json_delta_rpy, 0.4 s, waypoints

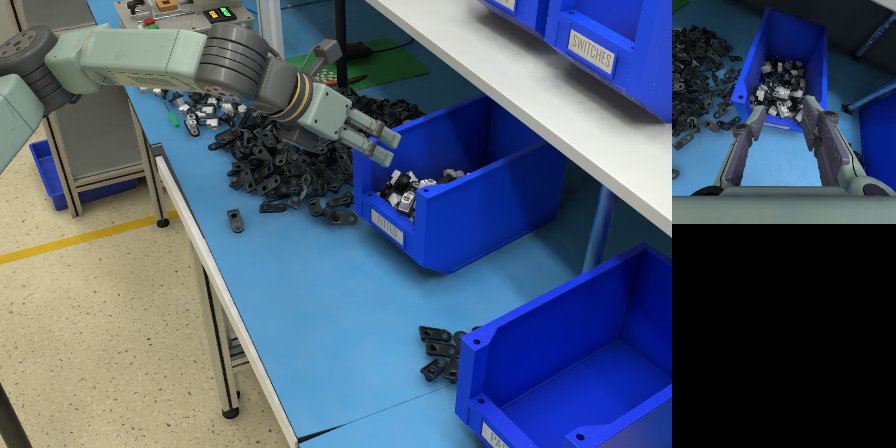R 633 439 218, 42 61 -67, 89 -41 18, 47. Camera 929 -358 731, -32 73 -61, 93 37 -4

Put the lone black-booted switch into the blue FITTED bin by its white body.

{"arm": {"position": {"x": -14.7, "y": -23.8, "z": 15.6}, "grip": 0.50}}
